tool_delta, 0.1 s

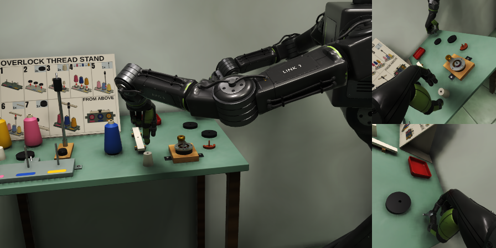R 39 504 1513, -8 100 3, -91 -9 42, 1, tips 18 34 106, 19 56 108, 7 44 66, -10 41 58, -22 40 53. L -115 431 1084, 1 100 1, -8 1 -100, 41, tips 15 -19 124, 23 -75 125, 6 -75 126, -10 -40 66, -21 -39 59. Base. Camera 1332, 0 34 94, 100 1 0

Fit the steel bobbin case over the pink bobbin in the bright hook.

R507500469500500500499t500504498i501495497m500500498r500500498l500501499 L500500500500500500499t500500500i500500500m500500500r500500500l501500499 B500500500
